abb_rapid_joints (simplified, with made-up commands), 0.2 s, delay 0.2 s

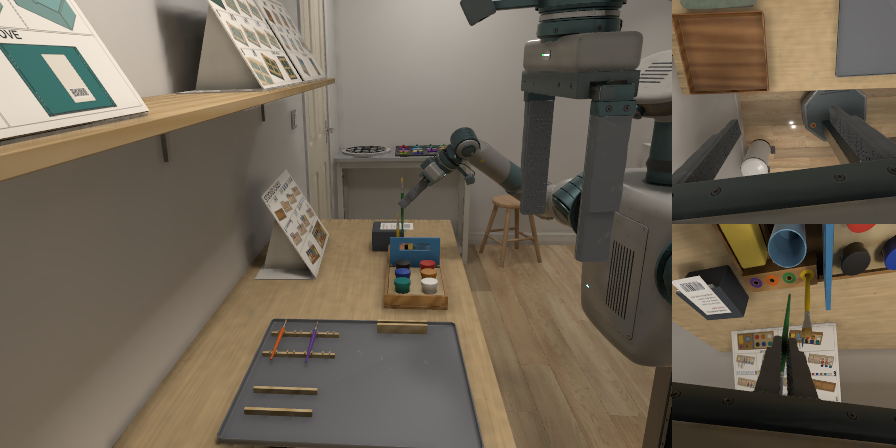R joints 141 112 -108 130 -115 92 -140, 423 -648 218, 62 -30 -73, 45 89 1, 8. L joints 164 55 -122 99 134 -115 42, 395 394 477, 0 0 -100, 0 -100 0, 128. Torso joints 605. Base. Camera 594 861 627, 3 -95 -30, -100 -2 -4
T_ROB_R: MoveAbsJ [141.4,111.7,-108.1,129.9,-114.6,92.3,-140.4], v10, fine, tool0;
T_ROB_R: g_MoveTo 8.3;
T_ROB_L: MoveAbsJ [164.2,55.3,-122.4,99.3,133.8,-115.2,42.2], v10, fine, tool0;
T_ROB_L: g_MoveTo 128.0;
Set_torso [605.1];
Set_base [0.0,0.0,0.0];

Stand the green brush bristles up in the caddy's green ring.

T_ROB_R: MoveAbsJ [140.0,113.8,-113.2,129.0,-119.4,86.1,-141.6], v150, fine, tool0;
T_ROB_R: g_MoveTo 0.3;
T_ROB_L: MoveAbsJ [164.3,55.4,-122.5,99.5,133.8,-115.1,42.3], v10, fine, tool0;
